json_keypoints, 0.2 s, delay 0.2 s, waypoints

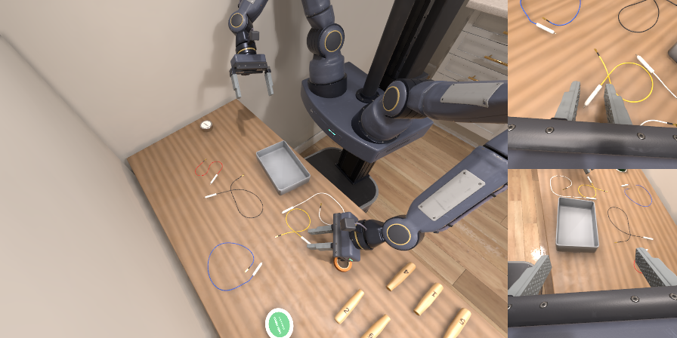R 420 -90 198, 21 77 -60, 95 -4 30, 110. L 489 375 44, 61 -47 -64, -61 -79 0, 31. Camera 675 501 701, -19 -53 -83, -89 45 -8
{"right": {"points": [394.3, -182.6, 269.7, 358.0, -87.4, 178.9, 482.1, -92.3, 217.2]}, "left": {"points": [416.5, 430.9, 121.7, 473.5, 354.6, 44.3, 504.8, 394.9, 44.5]}}

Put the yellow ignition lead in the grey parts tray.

{"right": {"points": [394.0, -183.0, 269.8, 357.8, -87.7, 179.0, 481.9, -92.6, 217.5]}, "left": {"points": [425.4, 421.5, 99.7, 482.6, 345.4, 22.3, 513.8, 385.8, 22.5]}}
